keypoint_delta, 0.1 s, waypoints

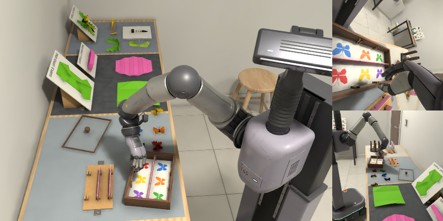R -83 894 814, -22 97 -8, 56 6 -82, 15, tips 12 26 105, 20 53 105, 5 53 106, -8 34 55. Base. Camera 982, 2 62 78, 100 -3 0

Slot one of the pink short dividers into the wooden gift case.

R490502494489496519470495500t500500500i500500500m500501500r500500500 B499500500
